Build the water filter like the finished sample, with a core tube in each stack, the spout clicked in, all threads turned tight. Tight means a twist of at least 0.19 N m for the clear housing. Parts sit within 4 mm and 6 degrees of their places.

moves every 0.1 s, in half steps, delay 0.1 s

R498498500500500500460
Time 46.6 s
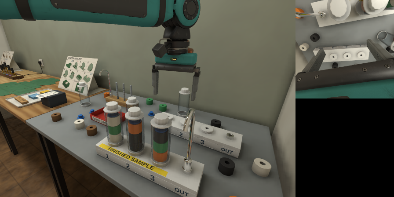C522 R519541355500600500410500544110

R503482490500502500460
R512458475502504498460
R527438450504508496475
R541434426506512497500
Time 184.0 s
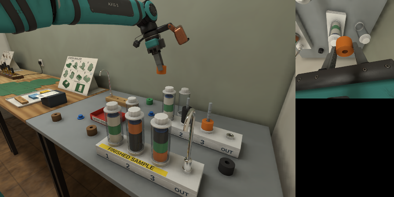C522 R519532410532594491529500596041

R593540411500532500500
R589546414500530500500
R582554420500528500500
R560556438498522498500
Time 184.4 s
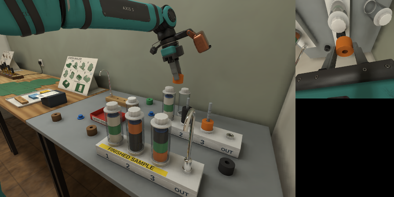C522 R535540394529595485546500589041

R538554459498514498500
R514538483
R503518494500502500500
hold
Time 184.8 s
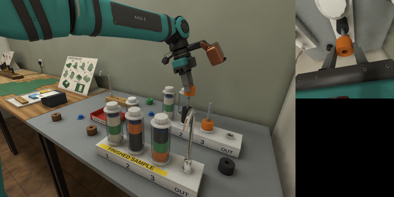C522 R542549387528594482554500584041

hold
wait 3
R496498500
R494498499
hold
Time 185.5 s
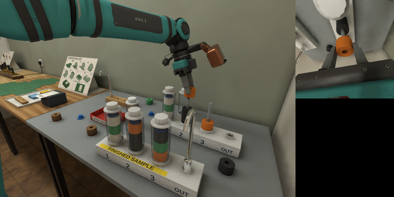C522 R542549387528594482554500584041

R496496500
hold
hold
R496510500
R496526500
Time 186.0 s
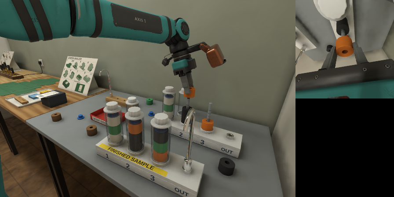C522 R541549388528594482554500584041

R496548500
R498560500
R498560500
R496548500
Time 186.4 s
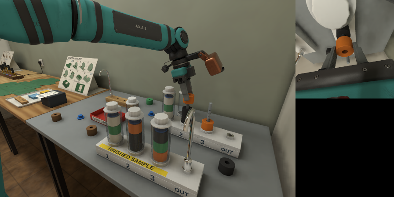C522 R541559388528594482554500584041

R496526500
R496510500
hold
hold
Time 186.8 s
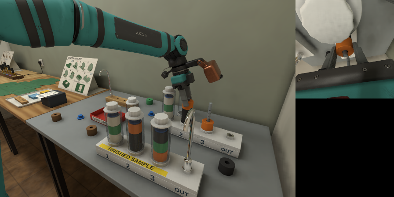C522 R541563388528594482554500584041

R498498500500500500517
hold
hold
hold
R496478498
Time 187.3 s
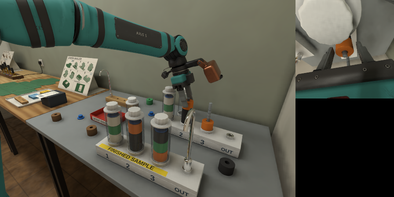C522 R541563388528594482554500584058

R498448498
R488416501500498500500
R469398507500494502500
R438406516502486502500
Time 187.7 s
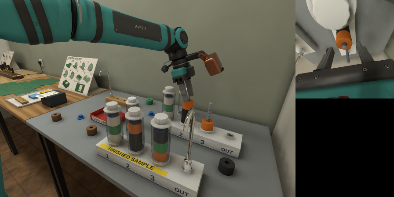C522 R540552388528594482553500585058

R407426523504480504500
R382454531505474507478
R370476534505472509500
R366494535503470510500
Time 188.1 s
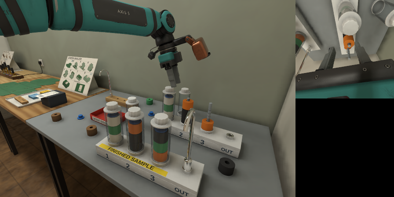C522 R522542393527596488541500591036

R364506535503470510500
R364514535503470510500
R364518535503472510500
R366524535503472510500
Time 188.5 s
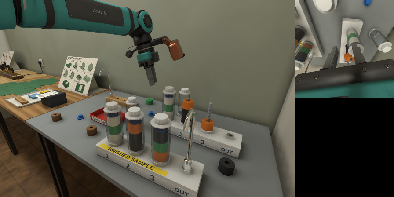C522 R499544399523597494524500597036

R366528535503472510500
R368530535503470510500
R368534533501470510500
R368538533501470512500
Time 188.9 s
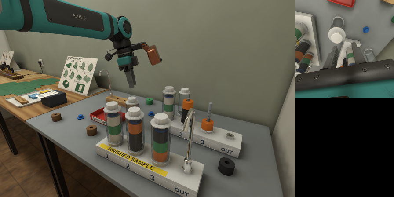C522 R476549406519598499506500600036

R368540531501472512500
R370542532501472512500
R370546532501472510500
R372548532499472510500
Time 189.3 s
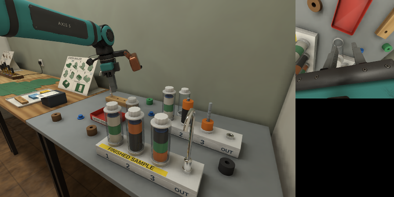C522 R454556411513599501489500599036

R373552530499472510500
R377554530499474510500
R377558528499474510500
R379562528499474510500
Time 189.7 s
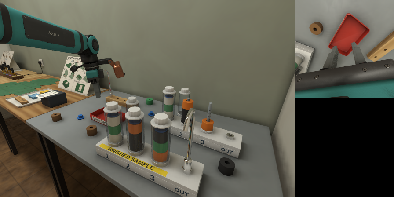C522 R432565417508600502473500596036

R381568529497474510500
R389576527497476510500
R397586524497478510500
R416588518499482508500
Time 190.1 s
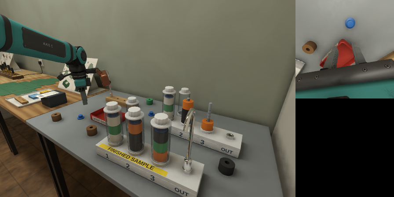C522 R413578422503600500459501591036

R443584511499488506500
R471564505
R490536501500498502500
R498512500
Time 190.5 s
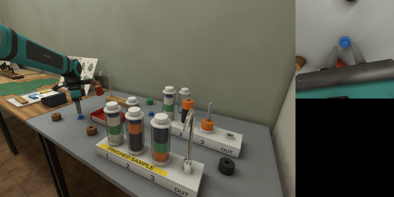C522 R405590423500600500454500589036

hold
hold
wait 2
R502498496
R504498496
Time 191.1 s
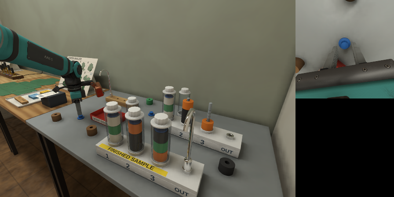C522 R405591423500600500454500589036

hold
hold
hold
R500510498
R500522498
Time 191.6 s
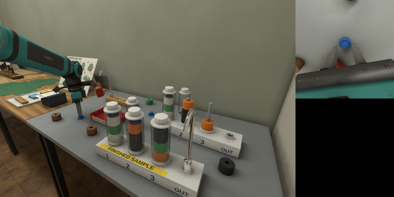C522 R406591423500600500454500589036

R500528498
R500524498
R500516498
R500512498500500500464
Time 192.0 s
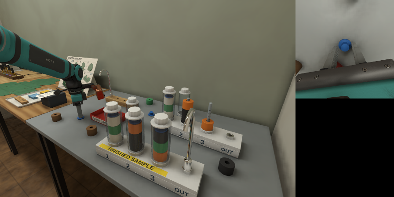C522 R406595423500600500454500589036

hold
R500502498
hold
hold
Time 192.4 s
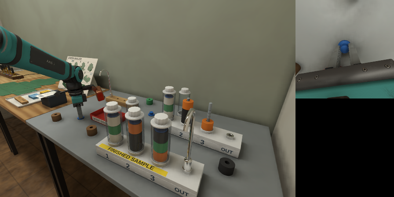C522 R406597423500600500454500589021

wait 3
R500496498
R506470497500498500500
R517440494500494500500
R539410488502486500500
R562400480500478500500
R585402476500472500500
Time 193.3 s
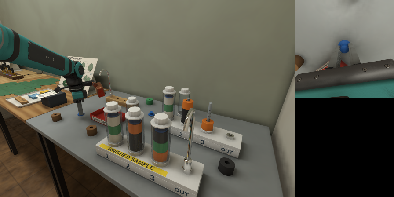C522 R410587422500600500450500586021

R597410473500468500500
R605420470500466500500
R610426468500464498500
R614432469500464498500
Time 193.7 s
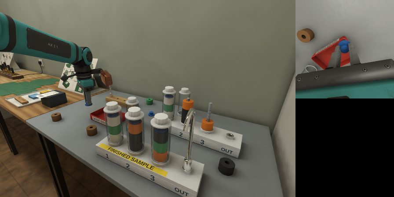C522 R426572418499600500434499575021

R616438469500462498500
R618442469500462498500
R618446467500460498500
R618448467498460498500
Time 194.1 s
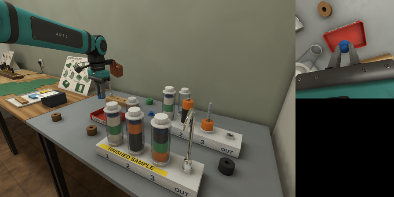C522 R446561413500600501419499558021

R620452467498460498500
R622454468498460500500
R622456466500460500500
R622458466500460500500
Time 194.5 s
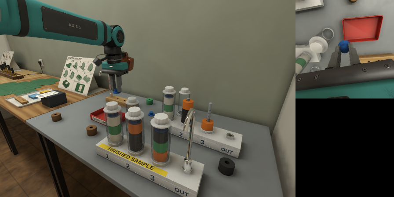C522 R467553407499600500407499537021

R622462466500460498500
R624464466500458498500
R626468466500458498500
R626470466500458498500
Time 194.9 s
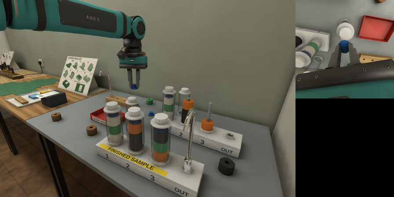C522 R489546401499600501401499512021

R626474466498458498500
R626478466498458498500
R626482466498458500500
R626490466500458500500
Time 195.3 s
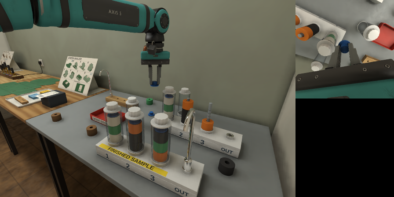C522 R511542396500600500401500487021

R626498466500458500500
R620514467500458498500
R607532470498462498500
R575548477498474498500
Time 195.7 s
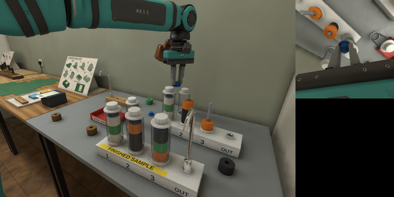C522 R533543390499600501407499462021

R541554488500486498500
R513540493
R500518498
hold
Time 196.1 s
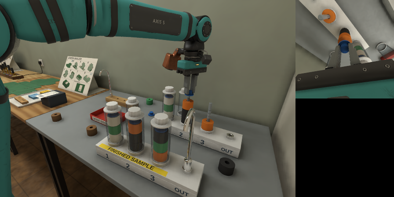C522 R541551388500600500411500454021

hold
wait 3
R496496502
hold
hold
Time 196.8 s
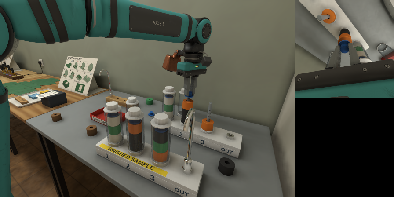C522 R541552388500600500411500454021

hold
hold
R496508498
R496520500
R496528500
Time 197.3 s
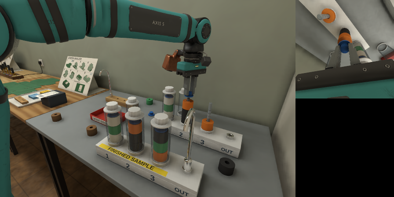C522 R541552388500600500411500454021

R496528500
R496518498
hold
hold
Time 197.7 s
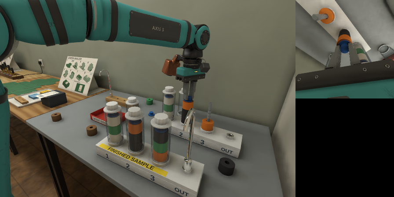C522 R541557388500600500411500454021

hold
R498500500500500500515
hold
hold
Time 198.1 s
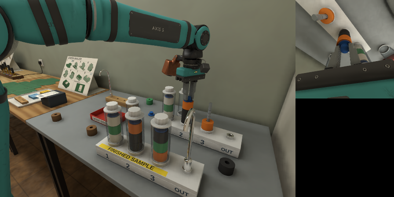C522 R541557388500600500411500454036

hold
R498480500
R498452500
R486430501500496500500
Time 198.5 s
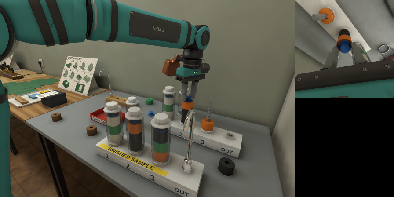C522 R541555388500600500411500454036

R464424502500490500500
R435436508500482500516
R406454515500474500500
R386474517500468500500
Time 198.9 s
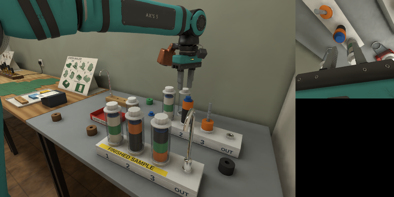C522 R532544389500600500416500446052

R373488520500464500500
R373496520500464500500
R373504520500464500500
R373512520500464500500
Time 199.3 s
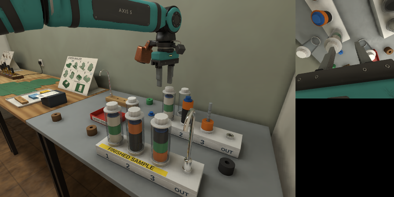C522 R511543393500600500429500429052

R374518518500464500500
R378528518500464502500
R384538519500466502500
R402548515500472502500
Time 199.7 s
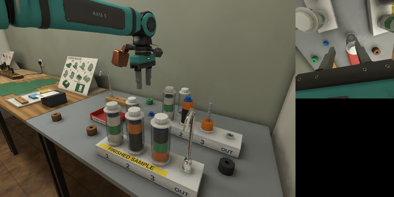C522 R489547397500600500446500416052

R433554510500482500500
R463546504502490502500
hold
hold
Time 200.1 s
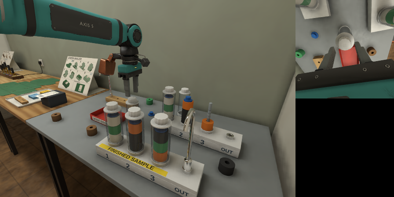C522 R481556398500600500454500411052

R498498498500500500500
hold
hold
hold
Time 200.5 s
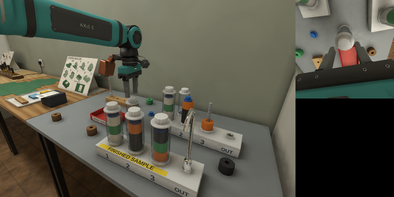C522 R480556398500600500454500411052

hold
hold
R500498496
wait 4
R500512500
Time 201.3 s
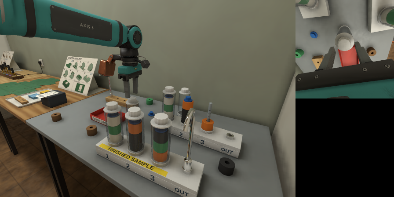C522 R481556398500600500454500411052

R500526500
R500534500
R498528498
R498518498
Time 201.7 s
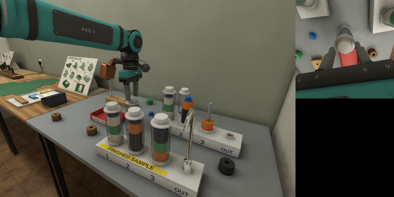C522 R481561398500600500454500411052

R498510498500500500460
R498506500500500500460
R498502498500500500460
R498502498500500500490
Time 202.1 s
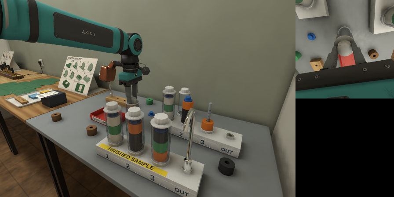C522 R481562398500600500454500411036

R500502498502500500490
R500502500500500500490
hold
R498502500
R498496498
